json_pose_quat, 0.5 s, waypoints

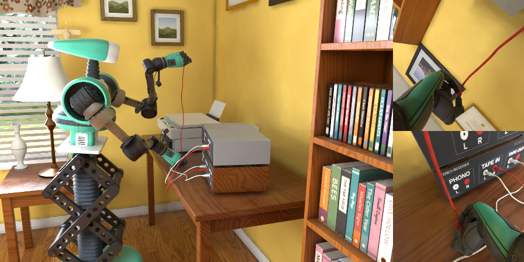R 464 197 781, 42 59 -68, 72 -68 -15, 12, tips 17 28 106, 18 66 107, 6 44 75, -10 40 67, -22 39 60. L 495 190 1364, 60 75 26, -78 63 -1, 1, tips 16 -35 106, 18 -57 108, 7 -45 63, -10 -43 56, -22 -42 51. Base. Camera 315 -1656 1380, 12 97 -22, 99 -12 0
{"right": {"position": [0.464, 0.197, 0.781], "rotation": [0.216, -0.854, -0.335, -0.333], "gripper": 0.012, "thumb": [0.017, 0.028, 0.106], "index": [0.018, 0.066, 0.107], "middle": [0.006, 0.044, 0.075], "ring": [-0.010, 0.040, 0.067], "little": [-0.022, 0.039, 0.060]}, "left": {"position": [0.495, 0.190, 1.364], "rotation": [0.719, -0.266, 0.546, 0.339], "gripper": 0.001, "thumb": [0.016, -0.035, 0.106], "index": [0.018, -0.057, 0.108], "middle": [0.007, -0.045, 0.063], "ring": [-0.010, -0.043, 0.056], "little": [-0.022, -0.042, 0.051]}, "base": [0.000, 0.000, 0.000]}

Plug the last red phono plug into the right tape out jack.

{"right": {"rotation": [0.218, -0.855, -0.334, -0.330], "gripper": 0.002, "thumb": [0.017, 0.033, 0.106], "index": [0.018, 0.056, 0.108], "ring": [-0.010, 0.040, 0.066], "little": [-0.021, 0.039, 0.060]}, "left": {"gripper": 0.000, "thumb": [0.016, -0.040, 0.104], "index": [0.020, -0.052, 0.105], "ring": [-0.010, -0.043, 0.055], "little": [-0.021, -0.042, 0.051]}}
